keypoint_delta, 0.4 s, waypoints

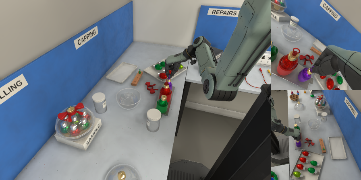R 214 588 844, -5 100 4, -91 -6 41, 0, tips 19 52 149, 22 64 150, 8 54 78, -13 51 69. Base. Camera 713, -1 64 77, 100 1 0

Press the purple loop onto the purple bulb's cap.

R502514499504501497495500501t501506498i501494498m500500500r500500500 B500500500
